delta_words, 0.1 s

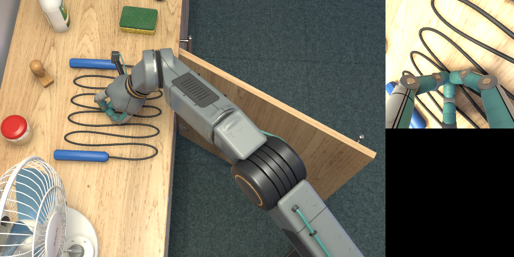R -212 1034 467, -56 83 2, 83 56 -4, 0, tips 0 -8 144, 7 3 143, -7 3 143. Camera 1779, 0 93 37, 100 0 0

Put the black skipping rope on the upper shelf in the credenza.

R right 10 near 1t500503498i494498497m506497497
